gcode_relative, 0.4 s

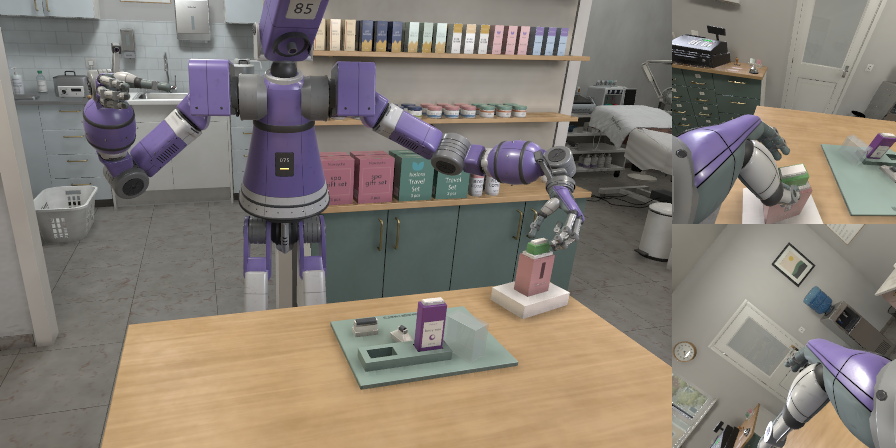R 402 -271 1333, 45 89 -4, 89 -45 3, 96, tips 15 -12 123, 21 106 124, 4 106 125, -13 107 122. L 426 590 1017, 24 -62 -75, -92 -38 2, 46, tips 15 -16 124, 24 -78 126, 6 -78 126, -10 -40 66. Base. Camera 1441 -12 1438, -93 11 -35, 11 99 3

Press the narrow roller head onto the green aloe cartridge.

T2 G91 G1 X-10.7 Y26.7 Z38.6 A0.0 B0.0 C0.0 S46.7
